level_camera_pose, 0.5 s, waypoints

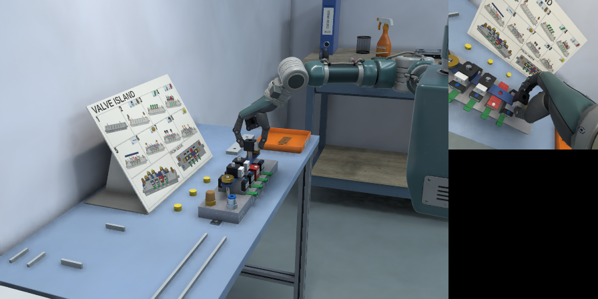R 72 439 1262, -1 100 -1, -93 0 36, 37, tips 16 21 124, 24 73 125, 7 73 125, -10 42 56, -22 42 51. Base. Camera 556, 0 34 94, 100 1 0
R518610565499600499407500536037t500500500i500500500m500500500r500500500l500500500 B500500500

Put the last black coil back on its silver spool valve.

R518616565500600499407500536036t499500500i500501500m500501500r500499500
